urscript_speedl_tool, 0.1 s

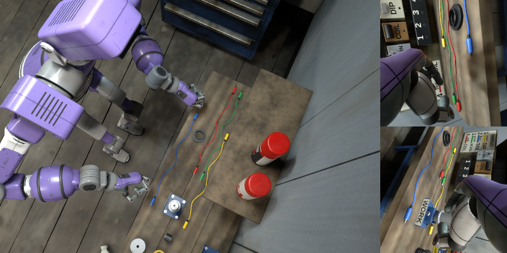R -138 1209 82, 44 66 -61, 76 9 64, 13, tips 17 27 106, 17 66 107, 6 44 74, -10 40 66. L 88 1240 501, 69 58 43, -48 -7 87, 12, tips 17 -28 106, 18 -66 108, 7 -43 75, -10 -40 66. Base. Camera 1320, 3 96 28, 100 -3 0

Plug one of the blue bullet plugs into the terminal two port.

speedl(in_tool([0.000, 0.000, 0.000, 0.00, 0.00, 0.00]), a=5) # right
rq_move(221) # right
set_thumb([0.000, 0.000, 0.000]) # right
set_index([0.000, 0.000, 0.000]) # right
set_middle([0.000, 0.000, 0.000]) # right
set_ring([0.000, 0.000, 0.000]) # right
speedl(in_tool([0.064, -0.073, -0.031, -0.51, -0.07, -0.43]), a=5) # left
rq_move(222) # left
set_thumb([0.000, 0.000, 0.000]) # left
set_index([0.000, 0.000, 0.000]) # left
set_middle([0.000, 0.000, 0.000]) # left
set_ring([0.000, 0.000, 0.000]) # left
set_base([0.000, 0.000, 0.00])
